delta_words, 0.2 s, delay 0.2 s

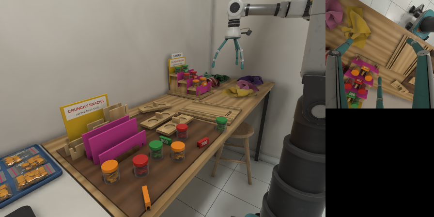R 386 151 1024, 0 100 0, -68 0 -73, 175, tips 0 -96 200, 83 48 200, -83 48 200. Base. Camera 370, -2 36 93, 100 6 0

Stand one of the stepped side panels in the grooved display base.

R left 14 near 7 ccw 2 close 15t500512500i490494500m510494500
